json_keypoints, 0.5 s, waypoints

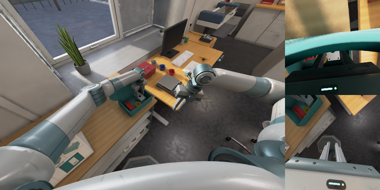R 404 -266 225, -3 19 -98, -22 -96 -17, 22. L 676 -71 38, 0 0 -100, 58 -82 -1, 55. Base. Head -9 52. Camera 131 -14 756, 61 -9 -79, -15 -99 0
{"right": {"points": [407.9, -287.8, 343.2, 408.9, -245.6, 228.9, 399.7, -285.6, 221.7]}, "left": {"points": [676.7, -71.2, 158.1, 698.0, -101.5, 37.9, 654.3, -40.0, 38.3]}, "base": [0.0, 0.0, 0.000], "head": [-0.150, 0.907]}

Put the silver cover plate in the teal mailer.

{"right": {"points": [407.7, -287.7, 343.3, 408.7, -245.4, 229.1, 399.4, -285.4, 221.8]}, "left": {"points": [676.0, -71.1, 135.7, 701.9, -107.3, 15.4, 649.5, -33.6, 15.9]}, "base": [0.1, 0.0, 0.000]}
